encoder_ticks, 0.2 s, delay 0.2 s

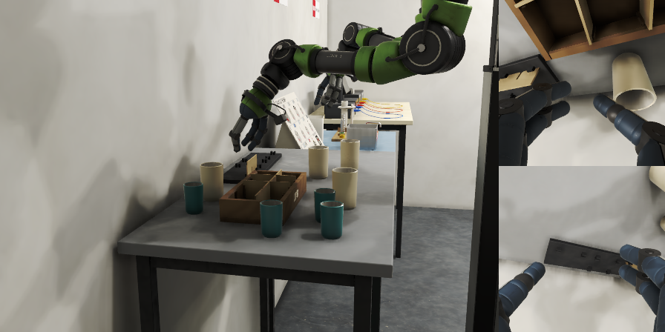R joints 64 -17 121 13 -62 -161, 308 -495 194, 40 15 -91, -26 96 4, 77, tips 0 -48 146, 12 47 147, -12 46 147. L joints -36 7 86 -38 -72 -75, 540 -48 131, 31 -32 -89, 60 80 -8, 23, tips 0 21 145, 12 -19 147, -12 -19 147. Torso joints 832. Base. Camera 452 1235 355, 6 -98 -21, -100 -5 -2
2771,1851,3427,2198,1346,217,77,0,-48,146,12,47,147,-12,46,147,1637,2130,3024,1617,1231,1195,23,0,21,145,12,-19,147,-12,-19,147,832,0,0,2048

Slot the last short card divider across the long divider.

2784,1859,3419,2207,1342,199,78,0,-48,146,12,47,147,-12,47,147,1613,2223,2848,1783,1533,766,24,0,21,145,12,-20,146,-12,-20,146,832,0,0,2048
